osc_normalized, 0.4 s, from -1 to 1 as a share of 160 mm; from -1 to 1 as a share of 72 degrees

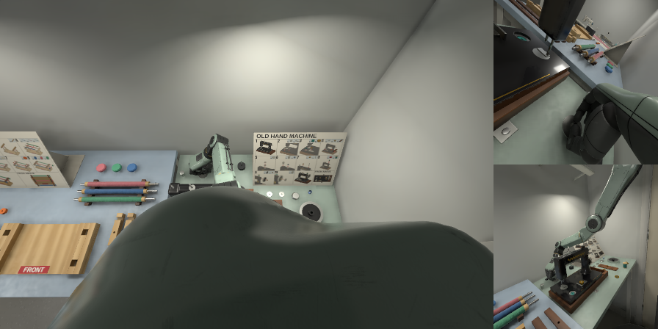R 602 37 13, 0 0 -100, 21 98 0, 0, tips 22 41 128, 25 67 130, 8 52 88, -13 48 78. Base. Camera 90 -23 982, 43 -17 -89, -36 -93 0

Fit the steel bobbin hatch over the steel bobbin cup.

[0.001, 0.000, 0.065, 0.000, 0.000, 0.000, 1.00, 0.002, 0.020, -0.003, 0.002, -0.016, -0.004, 0.000, 0.001, -0.031, 0.000, 0.000, -0.021, 0.000, 0.000, 0.000]
